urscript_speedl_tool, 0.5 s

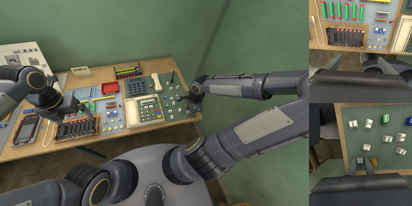R 198 586 324, 0 100 0, -26 0 97, 26. L -326 428 199, 0 100 0, 98 0 20, 110. Base. Head -12 57. Camera 606, 0 84 54, 100 0 0

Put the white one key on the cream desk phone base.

speedl(in_tool([0.017, 0.006, -0.024, 0.00, 0.00, 0.07]), a=5) # right
rq_move(219) # right
speedl(in_tool([0.000, 0.000, 0.000, 0.00, 0.00, 0.00]), a=5) # left
rq_move(0) # left
set_base([0.000, 0.000, 0.000])
set_head([0.00, 0.00])
